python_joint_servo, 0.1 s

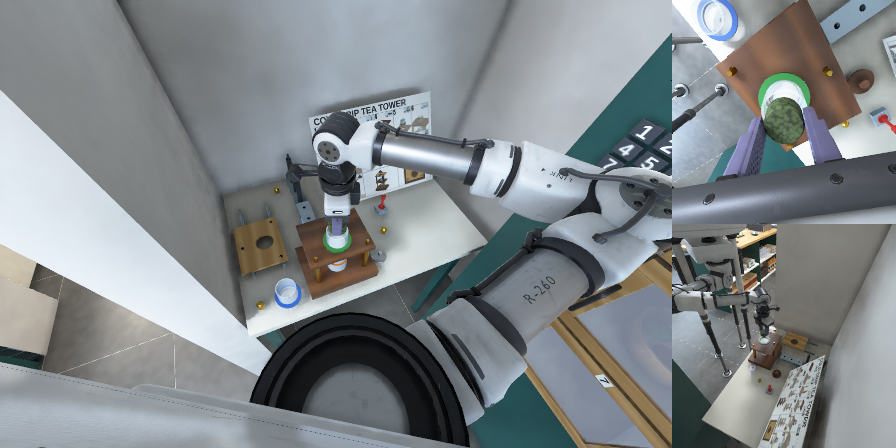R joints 55 100 -88 131 99 -85 -25, 595 68 965, 0 0 -100, 98 17 0, 39. Torso joints 666. Base. Head 9 54. Camera 242 12 1448, 58 10 -81, 16 -99 0
arm.servo_j([0.966, 1.752, -1.527, 2.282, 1.737, -1.482, -0.432])
arm.gripper.move(0.039)
torso.move(0.666)
base.move(0.000, 0.000, 0.000)
head.move(0.163, 0.942)

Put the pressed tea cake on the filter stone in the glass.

arm.servo_j([0.965, 1.744, -1.541, 2.285, 1.721, -1.477, -0.429])
